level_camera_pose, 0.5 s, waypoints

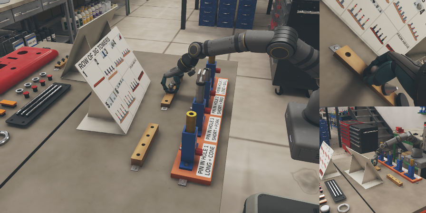R 46 608 1078, 0 100 0, -96 0 27, 27, tips 13 18 105, 18 57 106, 4 57 105. Base. Camera 1521, 0 54 84, 100 0 0
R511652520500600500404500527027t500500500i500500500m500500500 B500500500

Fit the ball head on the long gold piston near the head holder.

R512644520500600500404500527010t501516496i499492497m500494498
